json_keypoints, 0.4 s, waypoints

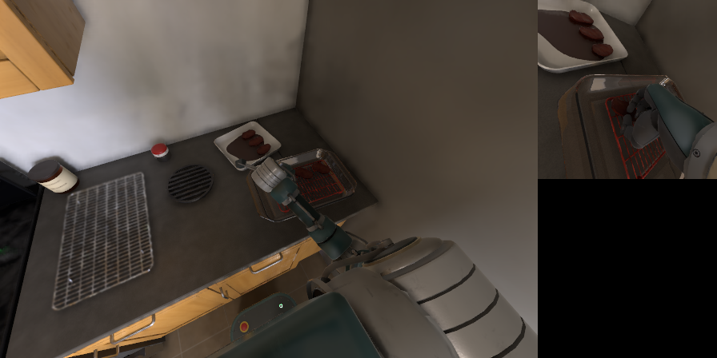R 471 -233 943, 0 0 -100, 64 -77 0, 0, tips 18 40 105, 18 61 107, 7 44 67, -10 42 59, -21 40 53. Base. Head -25 55. Camera 117 -34 1552, 52 -24 -82, -42 -91 0
{"arm": {"points": [470.8, -232.7, 1063.2, 464.9, -225.3, 943.2, 477.8, -240.6, 943.3], "thumb": [17.9, 40.3, 105.2], "index": [18.3, 61.1, 106.5], "middle": [6.8, 43.9, 66.8], "ring": [-10.2, 41.7, 58.6], "little": [-21.5, 40.4, 53.1]}, "base": [0.0, 0.0, 0.000], "head": [-0.437, 0.959]}

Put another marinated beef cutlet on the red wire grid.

{"arm": {"points": [468.9, -229.8, 1062.2, 459.6, -218.5, 942.1, 478.8, -241.4, 942.2], "thumb": [17.3, 29.3, 106.3], "index": [17.4, 64.8, 107.6], "middle": [5.8, 43.3, 73.8], "ring": [-10.2, 40.7, 64.7], "little": [-21.2, 39.0, 59.1]}, "base": [-0.6, 0.6, 0.000], "head": [-0.436, 0.959]}
